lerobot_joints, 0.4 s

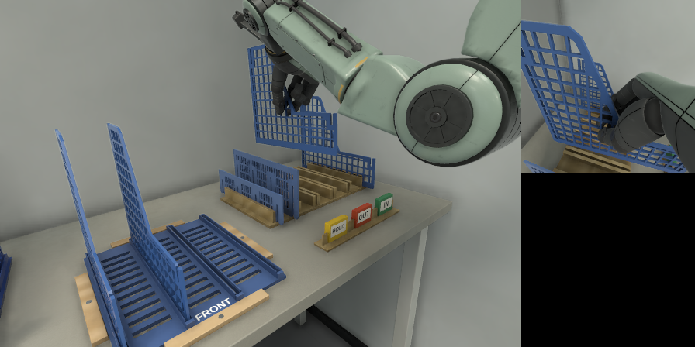R joints -3 23 100 -41 -93 87, 713 -108 250, 49 -4 -87, 2 -100 6, 0, tips 19 46 148, 31 64 150, 9 65 149, -13 51 68. Torso joints 675. Camera 134 346 325, 80 -52 -31, -56 -83 -5
{"j1.pos": -2.6, "j2.pos": 23.0, "j3.pos": 99.9, "j4.pos": -40.6, "j5.pos": -92.6, "j6.pos": 87.2, "grip.pos": 0, "thumb_x.pos": 19.4, "thumb_y.pos": 46.0, "thumb_z.pos": 148.3, "index_x.pos": 31.1, "index_y.pos": 64.2, "index_z.pos": 149.9, "middle_x.pos": 8.6, "middle_y.pos": 65.3, "middle_z.pos": 149.0, "ring_x.pos": -13.4, "ring_y.pos": 50.9, "ring_z.pos": 68.2, "t1.pos": 675.0}

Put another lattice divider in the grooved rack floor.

{"j1.pos": -14.2, "j2.pos": 21.2, "j3.pos": 103.3, "j4.pos": -46.1, "j5.pos": -100.4, "j6.pos": 93.8, "grip.pos": 0, "thumb_x.pos": 20.4, "thumb_y.pos": 54.9, "thumb_z.pos": 145.4, "index_x.pos": 29.9, "index_y.pos": 59.0, "index_z.pos": 148.0, "middle_x.pos": 8.1, "middle_y.pos": 62.3, "middle_z.pos": 147.7, "ring_x.pos": -13.3, "ring_y.pos": 50.5, "ring_z.pos": 68.8, "t1.pos": 675.1}
